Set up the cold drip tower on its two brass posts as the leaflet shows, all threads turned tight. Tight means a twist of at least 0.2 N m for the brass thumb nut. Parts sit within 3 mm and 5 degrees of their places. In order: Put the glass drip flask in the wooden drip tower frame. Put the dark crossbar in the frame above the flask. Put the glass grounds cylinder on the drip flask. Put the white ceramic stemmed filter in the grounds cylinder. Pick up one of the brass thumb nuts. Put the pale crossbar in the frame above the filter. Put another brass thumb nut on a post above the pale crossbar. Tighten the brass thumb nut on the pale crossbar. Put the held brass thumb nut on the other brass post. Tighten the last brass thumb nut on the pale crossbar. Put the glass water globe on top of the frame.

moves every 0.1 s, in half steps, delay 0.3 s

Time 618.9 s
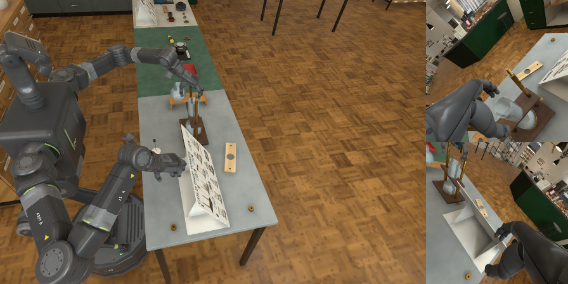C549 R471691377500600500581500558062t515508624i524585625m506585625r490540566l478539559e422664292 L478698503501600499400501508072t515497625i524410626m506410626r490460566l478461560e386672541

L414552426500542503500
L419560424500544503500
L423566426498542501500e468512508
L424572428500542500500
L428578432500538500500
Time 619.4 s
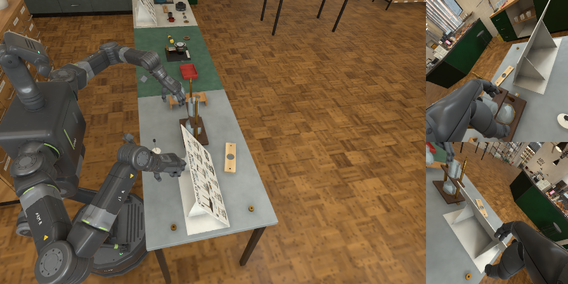C549 R471691377500600500581500558062t515508624i524585625m506585625r490540566l478539559e422664292 L457706486500600500409500541072t515497625i524410626m506410626r490460566l478461560e376675545

L435582434498536501500
L444588442498532501500
L453590450500528500500
L469576469500518500500
L482558481500510500500
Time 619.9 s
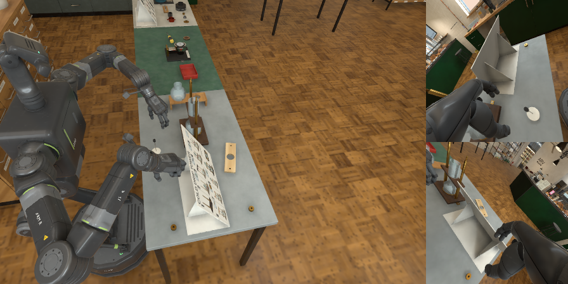C549 R471690377500600500581500558062t515508624i524585625m506585625r490540566l478539559e422664292 L440725470500600500426500567072t515497625i524410626m506410626r490460566l478461560e371680545

L493530495500504500500
hold
hold
hold
hold
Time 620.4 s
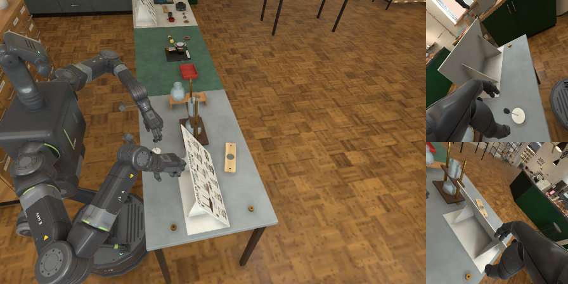C549 R471690377500600500581500558062t515508624i524585625m506585625r490540566l478539559e422664292 L436737465500600500432500574072t515497625i524410626m506410626r490460566l478461560e371685544

hold
L501500502
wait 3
L499510498t500498500i500501500m500503500
L499522498t500496500i500504500m500505500
L498536501t500496500m500505500
L500538500t500496500i500504500m500505500
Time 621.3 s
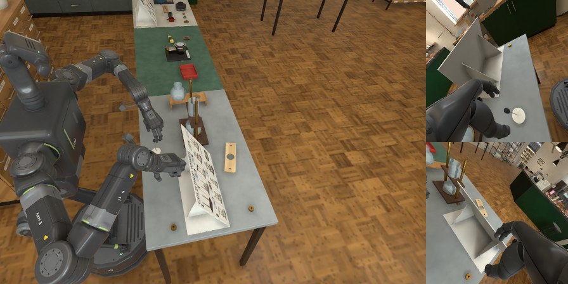C549 R471690377500600500581500558062t515508624i524585625m506585625r490540566l478539559e422664292 L436738466500600500432500574071t515497625i524410626m506411626r490460566l478461560e371685544

L500536500t500496500i500504500m500505500
L499526498t500496500i500504500m500505500
L498516501t500496500i500504500m500505500
Lt500496500i500505500m500505500
Lt500496500i500505500m500506500
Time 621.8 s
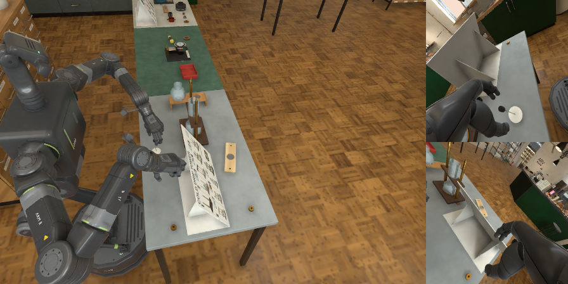C549 R471690377500600500581500558062t515508624i524585625m506585625r490540566l478539559e422664292 L436747465500600500432500574057t515490625i524417626m506419626r490460566l478461560e371689543

Lt500496500i500505500m500506500
Lt500496500i500506500m500506500
Lt500496500i500506500m500506500
Lt500496500i500506500m500506500
L500498500t500495500i500506500m500506500
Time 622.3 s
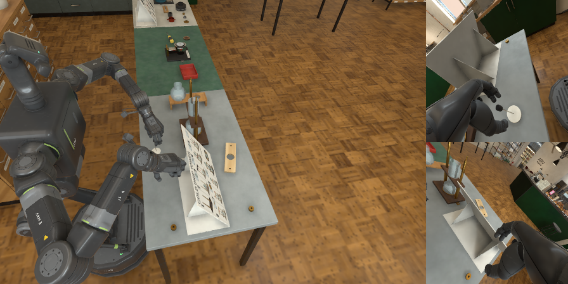C549 R471690377500600500581500558062t515508624i524585625m506585625r490540566l478539559e422664292 L436748466500600500432500574045t515485625i524424626m506427626r490460566l478461560e371689543

Lt500495500i500506500m500506500
Lt500495500i500506500m500506500
Lt500495500i500506500m500506500
Lt500494500i500507500m500506500
Lt500494500i500507500m500506500
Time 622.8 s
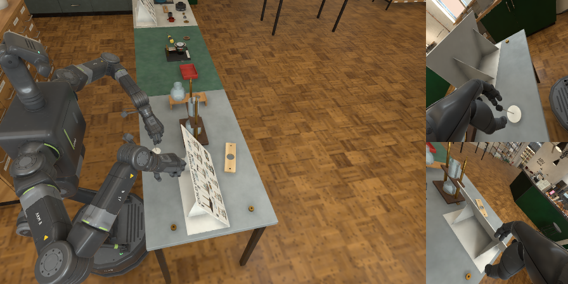C549 R471690377500600500581500558062t515508624i524585625m506585625r490540566l478539559e422664292 L436747466500600500432500574028t515478625i524434626m506437626r490460566l478461560e371689543

Lt500494500i500507500m500506500
Lt500494499i499507499m500506499
Lt500494499i499507499
Lt500498499i500502499m500502499
Lt500493498i499503499m500503498r500500499l500500499
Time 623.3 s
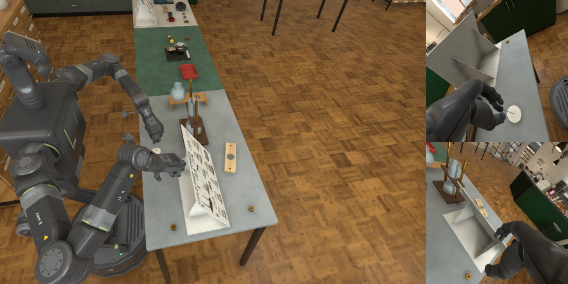C549 R471690377500600500581500558062t515508624i524585625m506585625r490540566l478539559e422664292 L436747466500600500432500574008t515469625i524445626m506447626r490460566l478461560e371689543

Lt501487497i498505498m500506497r500500497l501500497
Lt501485495i498507497m499507496
Lt501486496r500500497l501499497
Lt501486496i498508497m499507497r500500497
Lr500500497l500500498
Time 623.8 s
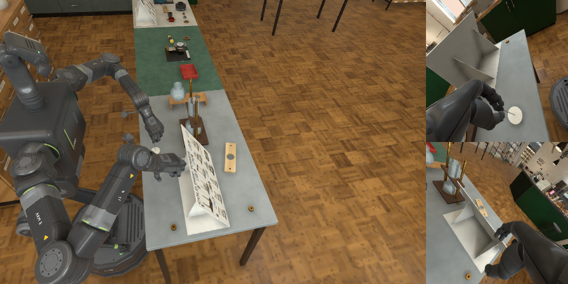C549 R471690377500600500581500558062t515508624i524585625m506585625r490540566l478539559e422664292 L436747466500600500432500574005t515467624i524446626m507448625r490460564l479461558e371689543

L500488500i498509497r500500497l500500498
L500472500
L502446506500496500500r500499497l500499498
L506420513500488500500
L512400524500480500500e495454512
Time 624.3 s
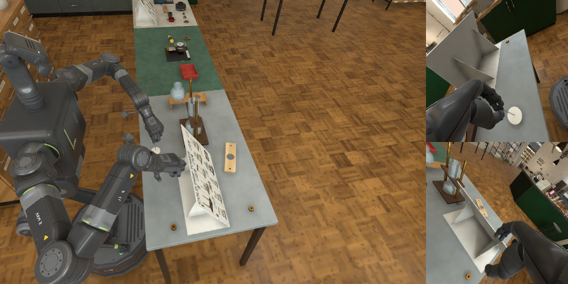C549 R471690377500600500581500558062t515508624i524585625m506585625r490540566l478539559e422664292 L436746465500600500432500574004t515467624i524446626m506449625r490460560l479460554e371688544

L521392532500476500500r500499499l500499498
L531390537500476500500
L538394536498478501500
L545396538498482501500r499499499
L550398541500486500500
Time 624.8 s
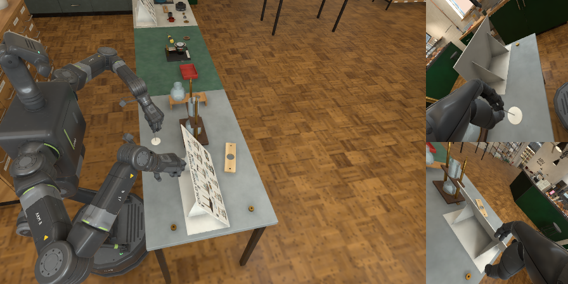C549 R471690377500600500581500558062t515508624i524585625m506585625r490540566l478539559e422664292 L440723471500600500422500563004t515467624i524446626m506449625r490459557l478458551e370679546

L556402542500488500500
L560406541500490500500
L563410541
L566412541503496500500
L570416543502494499500e551466481
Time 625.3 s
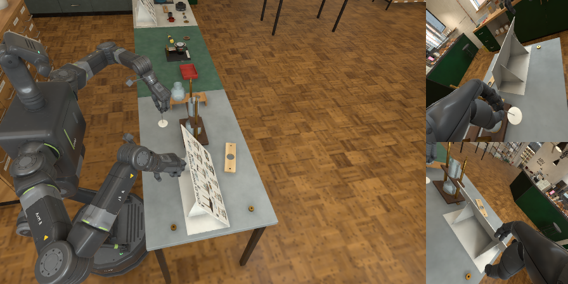C549 R471690377500600500581500558062t515508624i524585625m506585625r490540566l478539559e422664292 L451701480500600499415500553004t515467624i524446626m506449625r490458556l478458551e377673545

L572418546500494500500
L576428551500490500500
L582438554500486500500
L581466557502478499500
L574502558502472499500
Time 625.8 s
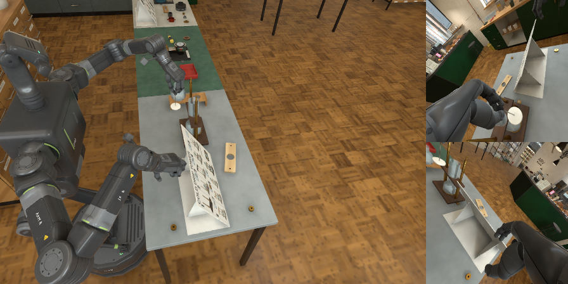C549 R471690377500600500581500558062t515508624i524585625m506585625r490540566l478539559e422664292 L470679492499600499412500548004t515467624i524446626m506449625r490458556l478458551e390665540

L555534548502472499500
L531546531502478499500
L512538514
L499520506502494499500
L497504500
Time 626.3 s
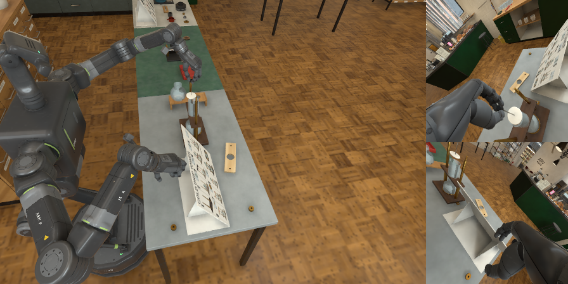C549 R471691377500600500581500558062t515508624i524585625m506585625r490540566l478539559e422664292 L486679503499600499405499532004t515467624i524446626m506449625r490458556l478458551e397664535

hold
hold
hold
Lm500505498r500499500
hold
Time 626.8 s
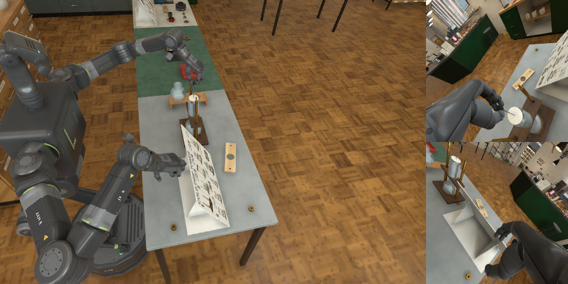C549 R471690377500600500581500558062t515508624i524585625m506585625r490540566l478539559e421664292 L486683504499600500404500528004t515467624i524446626m506449625r490458556l478458551e396666536

hold
L494500499
L494504499
L494508499499500498500
L496510501
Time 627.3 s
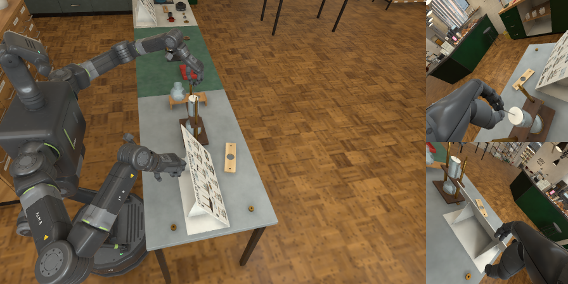C549 R471691377500600500581500558062t515508624i524585625m506585625r490540566l478539559e422664292 L486683504499600500404500528004t515467624i524446626m506449626r490457556l478458551e396666536

L496510501
L497510500
L499510498
L499510498
L496508498
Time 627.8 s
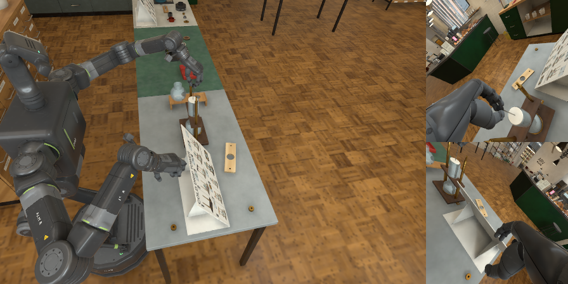C549 R471691377500600500581500558062t515508624i524585625m506585625r490540566l478539559e422664292 L486686505500600499404500528004t515467624i524446626m506449626r490457556l478458551e395667537

hold
L497498500
hold
hold
hold
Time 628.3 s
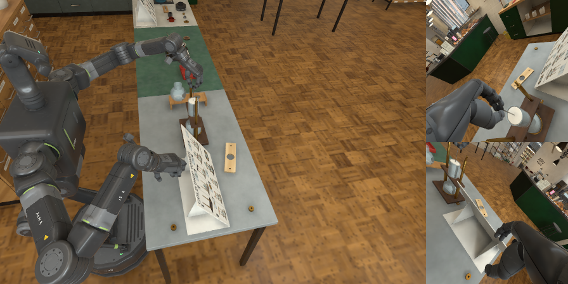C549 R471691377500600500581500558062t515508624i524585625m506585625r490540566l478539559e422664292 L486688504500600499404500528004t515467624i524446626m506449626r490457556l478458551e395668537

L497516500
L497536500
L497558500e484518508
L497564500
L497556500
L497542500
L497528500
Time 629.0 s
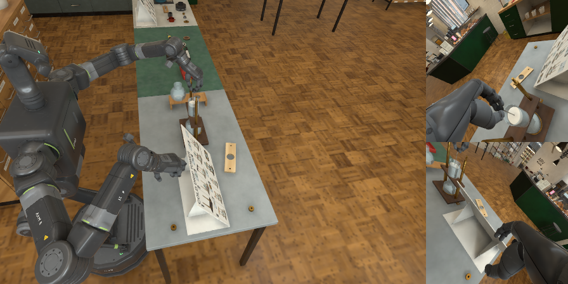C549 R471691377500600500581500558062t515508624i524585625m506585625r490540566l478539559e422664292 L486696504500600499404500528004t515467624i524446626m506449626r490457556l478458551e393671538

L497524500
L499522498
L497520500
L497512500
hold
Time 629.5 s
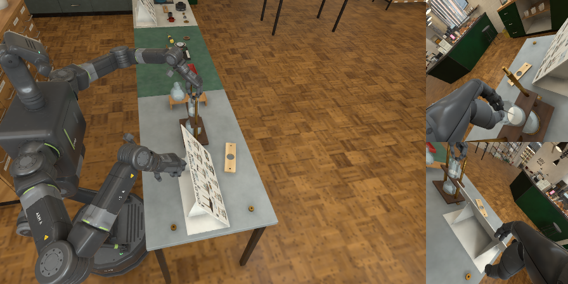C549 R471691377500600500581500558062t515508624i524585625m506585625r490540566l478539559e422664292 L486706504500600499404500528004t515467624i524446626m506449626r490457556l478458551e391675538

Lt503486496i498509496
hold
hold
R493514495t500501500i499499500 Lt501493498i499505499m500503499
R488532492500502500500t500507500i499496500m500497500 Lt499500500i499500500m500499500
R480562483500504500500t500502500i500497500m500498500 Lt500501500i500499500
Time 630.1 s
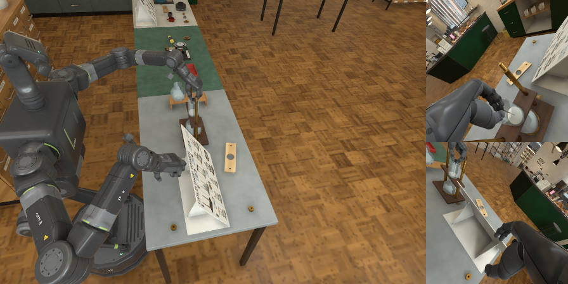C549 R471691377500600500581500558062t515508624i524585625m506585625r490540566l478539559e422664292 L486707504500600499404500528004t515467624i524447625m506449626r490457556l478458551e391675538

R478580477500508500500t500504500i500497500m500497500 Lt500501500i500498500m500498500
R476596471500512500500t501512499i500493500m500494499r500500498l501500498 Lt500502500i500498500m500497500
R476602468500516500500t500502500i500499500m500499500r500500501l501500500 L499496498t500502500i500497500m500497500
R479606465500520500500t500497500r500500501 L497480500t500507500i500489500m500487500r500501502l500501503
R482606466500524500500 L494460499t500507500i500488500m500486500r500502506
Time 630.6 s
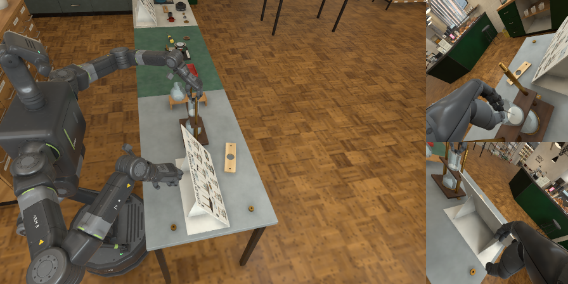C549 R467706372500600500584500554050t515516624i524580625m506581625r490540565l479539559e415668288 L486708504500600499404500528009t515470625i524444626m506447626r490457556l478458551e391675538

R486608465499528498500l500500501 L479436494t500504500m500490500r500500505l501502506
R492608465499528498500 L459432485t500500499r500501503
R504608468500526500500 L430458470502498499500t500498500r500500502l500500503
R518606472500524500500e509528508 L409498456r500500502l500500502
R532600479499518498500e521532516 L400530448501496502500r500500502l500500502
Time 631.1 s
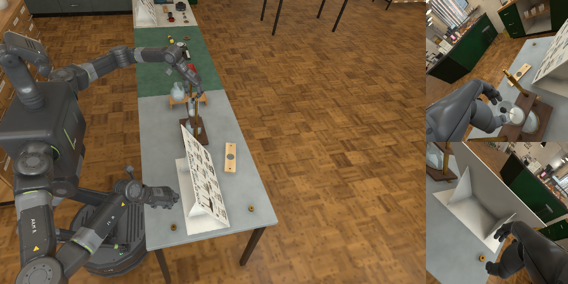C549 R464735363500600500594500534053t515513624i524581625m506582625r490540566l479539560e407674284 L481696503500600499404501528028t515476624i524432626m506432626r490459562l479461557e390672539

R540588485499514498500e527530519 L401542447r500500502
R534570490 L408550446
R525548495 L417550450r500501501
R509526498 L435542460r500501501
R503508500 L453530472
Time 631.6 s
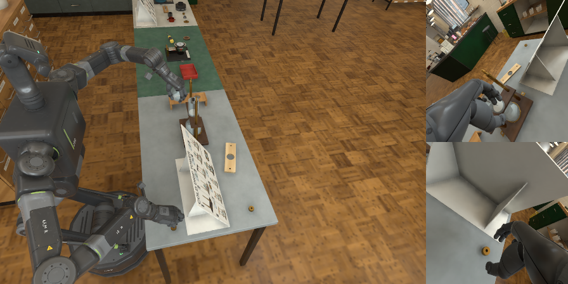C549 R471757359499600500598501522053t515513624i524581625m506582625r490540566l479539560e411681287 L458704490501600501403500526027t515475625i524432626m506432626r490459565l478460559e376673545

L474516485r500500501
hold
hold
hold
hold
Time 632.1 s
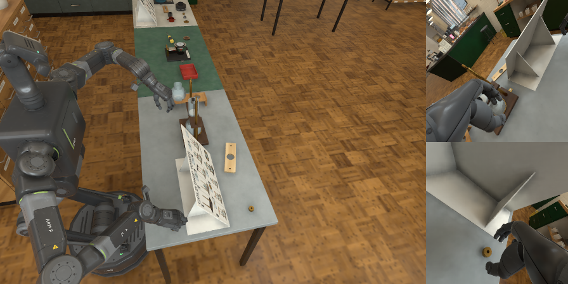C549 R472759359500600500597500522053t515513624i524581625m506582625r490540566l479539560e412683288 L450710485500600500403500526027t515475625i524432626m506432626r490460566l478460559e370674546

hold
L503498500
R498498501
hold
hold
hold
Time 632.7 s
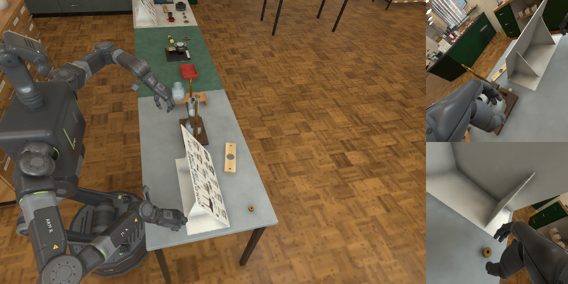C549 R472759359500600500597500522053t515513624i524581625m506582625r490540566l479539560e412683288 L450710485500600500403500526027t515475625i524432626m506432626r490460566l478460559e371674546

R500508500t500505500i500495500m500495500
R500520500
R500534500500502500500t500505500i500495500m500495500
R500540500t500504500i500496500m500495500
R502538499t500504500i500496500m500496500
R500528500t500504500i500496500m500496500
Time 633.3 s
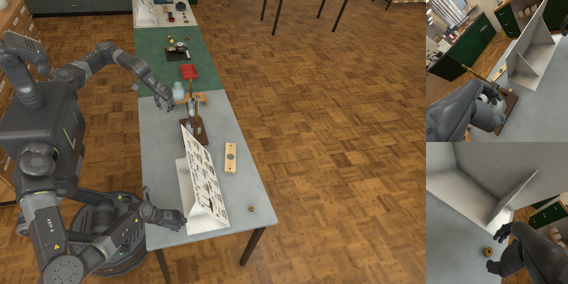C549 R472763359500600500598500522043t515518624i524575625m506576625r490540566l479539560e413684289 L450710485500600500403500526027t515475625i524432626m506432626r490460566l478460559e371674546

R500514500t500504500i500496500m500496500
Rt499504500i500496500m500496500
Rt499504500i500496500m500496500
Rt500504500i500496500m500496500
Rt500504500i500496500m500496500
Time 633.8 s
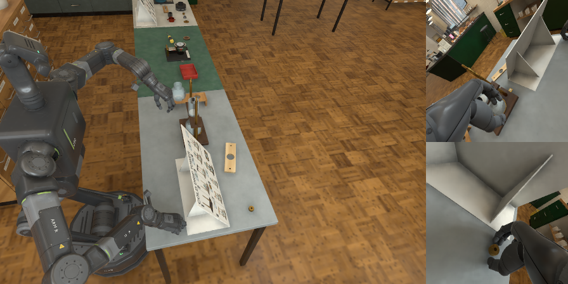C549 R472768359500600500598500521030t515524624i524569625m506569625r490540566l479539560e414687290 L450710485500600500403500526027t515475625i524432626m506432626r490460566l478460559e371674546

Rt500505500i500496500m500496500
Rt500505500i500496500m500496500
Rt500500499i500496500m500496500
Rt500502499i499500500m500499500
Rt501508498i499499499m500498499r500500498l500500499
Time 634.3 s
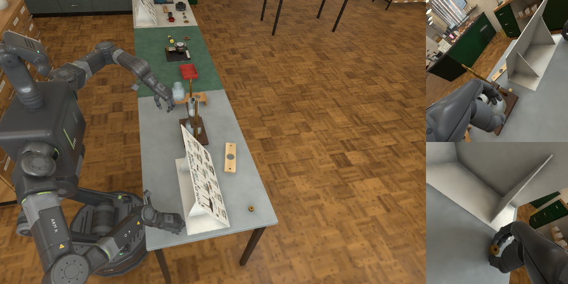C549 R472768359500600500598500521021t515529625i524564625m506564625r490540566l479539560e414687290 L450710485500600500403500526027t515475625i524432626m506432626r490460566l478460559e371674546

Rt501513497i499497499m500497498r500500497l500500497
R499490498i500495499m500496498r500500497 L500492500
R499476498m500495498r500500497l501500497 L500480500500498500500
R494450499m500494498r500500497 L500462500
R484426500500498500500r500500497l501501498 L497444500
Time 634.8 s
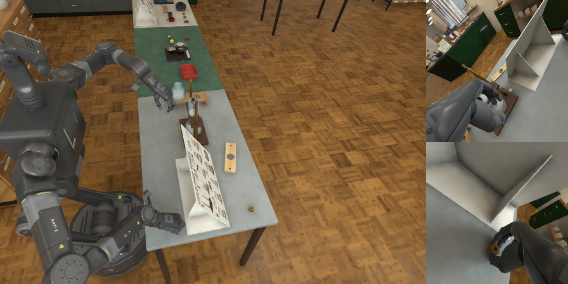C549 R472768359500600500598500521019t515530624i524564625m506564625r490540563l479539557e413687290 L450709485500600500403500526027t515475625i524432626m506432626r490460566l478460559e371674546

R477406498500496500500i499495498r500500497l500500498 L497430500e514476498
R472396495500496500500 L497426500e514472498
R474392493500496500500r500501497l500500498 L500434500
R479386494500496500500 L500448500
R484388493 L500470500
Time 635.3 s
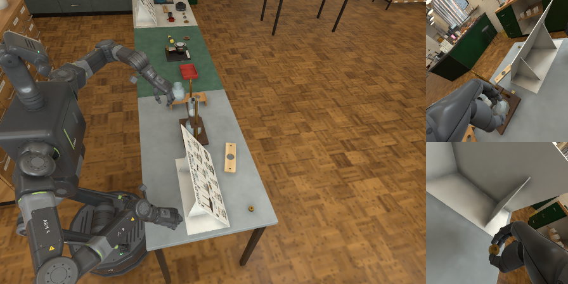C549 R468751358500600500597500523018t515530624i524563625m506564625r490540559l479540554e409680286 L450697485500600500403500525027t515474625i524432626m506432626r490460566l478460559e374670546

R488388492501496502500r499501499l500501499 L498486501
R491390492
R494394492
R495410494500498500500r500501499l500501499 L500498500
R497432497
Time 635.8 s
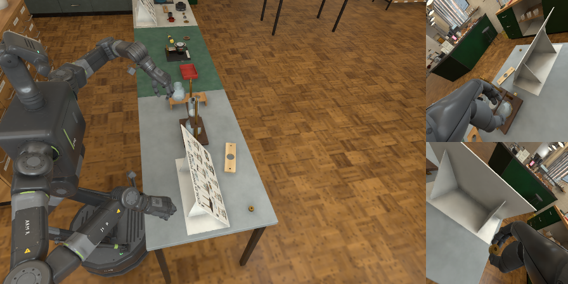C549 R464721356500600500597500526018t515530624i524563625m506564625r490542557l478541552e401670281 L450690485500600500403500525027t515474625i524432626m506432626r490460566l478460559e375668545

R499458498
hold
hold
hold
hold
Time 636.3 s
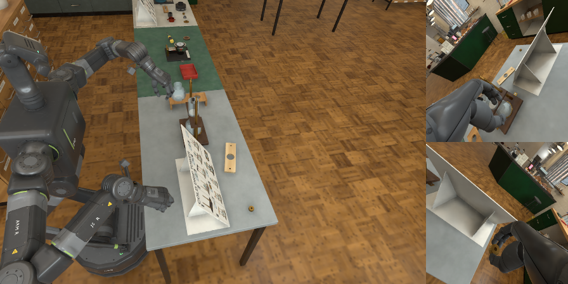C549 R464710356500600500596500527018t515530624i524563625m506564625r490542556l478542551e400667280 L450689485500600500403500525027t515474625i524432626m506432626r490460566l478460559e376668545

hold
B499499502
B497494506
B493488513
B488481521
B484474528
B481467535
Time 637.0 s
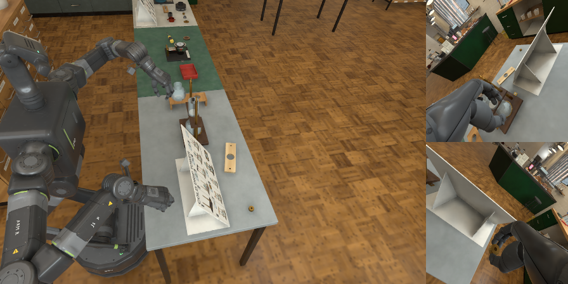C549 R464710356500600500596500528018t515530624i524563625m506564625r490542556l478542551e401667279 L449690486500600500403500524027t515474625i524432626m506432626r490460566l478460559e372668543

B478462541
B475457547
B473451552
B471446557
B469442562
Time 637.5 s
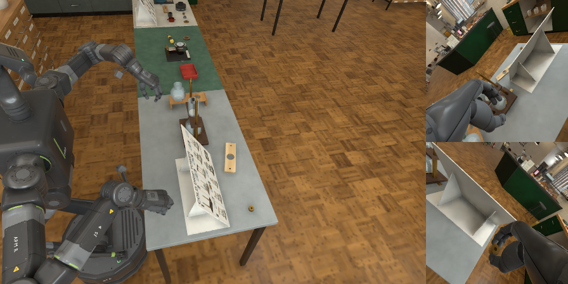C549 R464710351500600500592500539018t515530624i524563625m506564625r490542556l478542551e412667267 L434689478500600500401500512027t515474625i524432626m506432626r490460566l478460559e349668525

B467439565
B465436568
B464434570
B464433571
B464432572
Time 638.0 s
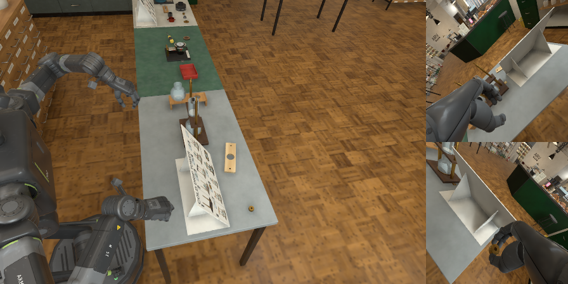C549 R466710343500600500580500559018t515530624i524563625m506564625r490542556l478542551e434667250 L406690459500600500401500489027t515474625i524432626m506432626r490460566l478460559e315668488

B464433572
B465435570
B465435569
B467438566
B468442562
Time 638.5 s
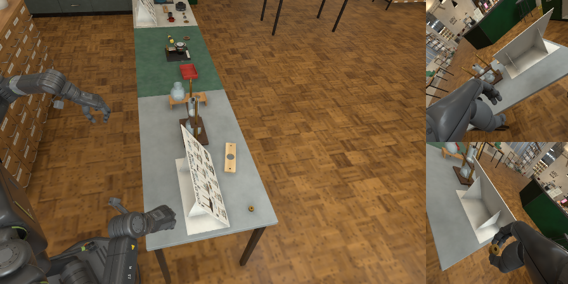C549 R470710335500600501565499576018t515530624i524563625m506564625r490542556l478542551e462667237 L385689435500600500406500466027t515474625i524432626m506432626r490460566l478460559e288668438

B470445559
B472450554
B475455548
B478461542
B481466537
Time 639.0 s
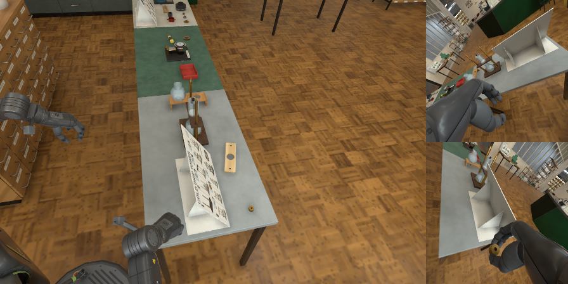C549 R476710328500600501544499590018t515530624i524563625m506564625r490542556l478542551e489667232 L370689405500600500417500444027t515474625i524432626m506432626r490460566l478460559e275668389

B484472530
B487479522
B491486516
B496493508
B499497503
